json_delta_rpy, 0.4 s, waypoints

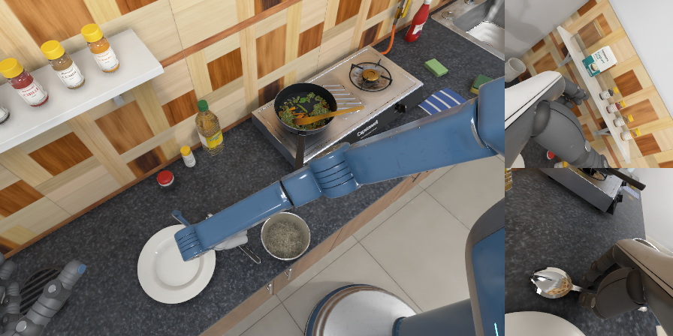R 677 -229 25, 11 -4 -99, -71 -70 -5, 0, tips 22 57 176, 34 75 178, 9 75 177, -14 59 85, -30 57 77. L 829 68 676, 2 -100 1, -98 -1 19, 136, tips 21 15 175, 30 -148 177, 6 -149 178, -18 -150 173, -40 -147 146. Camera 471 118 1123, 13 -50 -86, -98 -17 -5

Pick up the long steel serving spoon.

{"right": {"position": {"x": -35.4, "y": 49.3, "z": -0.4}, "rotation": {"roll": -0.2, "pitch": 0.4, "yaw": -0.5}, "thumb": {"thumb_x": 0.0, "thumb_y": 3.2, "thumb_z": -0.9}, "index": {"index_x": -0.9, "index_y": -1.9, "index_z": -1.1}, "ring": {"ring_x": -0.3, "ring_y": 0.5, "ring_z": -0.7}, "little": {"little_x": 0.2, "little_y": 0.2, "little_z": -0.4}}, "left": {"position": {"x": 0.3, "y": 0.2, "z": -0.1}}}
